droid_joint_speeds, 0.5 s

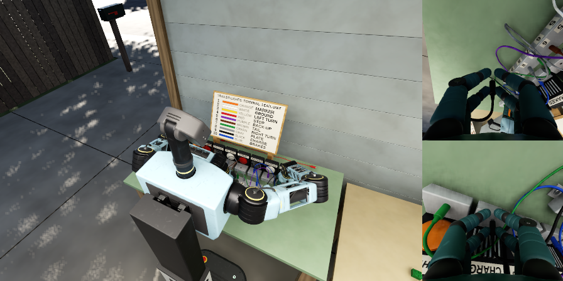R joints 75 43 -113 75 -101 37 107, 568 -257 58, 30 11 -95, -40 92 -2, 4, tips 19 -10 131, 19 10 131, -19 11 131, -19 -11 131. L joints 61 27 -93 117 -131 72 117, 351 -31 146, 16 -28 -95, 91 42 3, 4, tips 19 10 131, 19 -10 131, -19 -11 131, -19 11 131. Torso joints 820. Base. Camera -316 -362 1154, 63 41 -66, 49 -87 -9

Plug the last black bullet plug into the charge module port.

[-0.03, -0.02, 0.00, -0.04, 0.01, -0.02, -0.02, 0.96, 0.000, 0.000, 0.000, 0.000, 0.000, 0.000, 0.000, -0.002, -0.002, 0.000, 0.002, -0.002, 0.00, 0.00, 0.00, -0.01, 0.00, 0.00, 0.00, 0.96, 0.000, 0.000, 0.000, 0.000, 0.000, 0.000, 0.000, 0.002, -0.002, 0.000, -0.002, -0.002, 0.000, 0.000, 0.000, 0.000]
